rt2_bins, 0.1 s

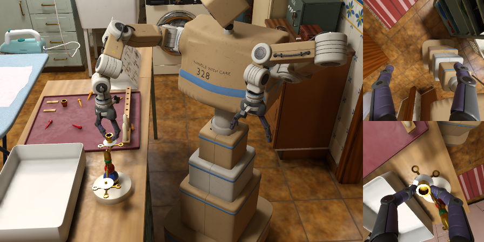R 496 -255 982, 0 0 -100, -6 100 0, 24, tips 0 -21 146, 0 20 146. L 261 228 1040, 0 0 -100, 0 -100 0, 126, tips 0 75 146, 0 -74 147. Base. Camera 1329 634 1894, -68 -45 -58, -54 84 -1

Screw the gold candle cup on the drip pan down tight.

0 128 128 128 128 128 86 236 128 128 128 128 128 128 128 128 128 128 128 128 0 128 128 128 128 128 128 128 128 128
